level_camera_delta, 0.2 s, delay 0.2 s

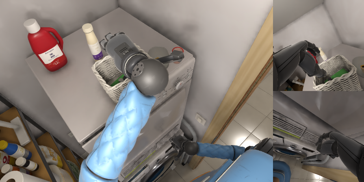R 136 1183 361, 7 99 -11, -41 13 90, 0, tips 35 77 94, 30 110 120, 6 40 65, -13 38 60. L -78 394 404, -17 85 50, 53 51 -67, 68, tips 17 -4 124, 27 -89 124, 6 -89 124, -16 -89 121. Camera 2294, -9 82 56, 99 10 0

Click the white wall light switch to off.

R521534519531509488500t501500501i500500500m500500500r500499501 L503495491504501500499t500500500i500500500m500500500r500500500
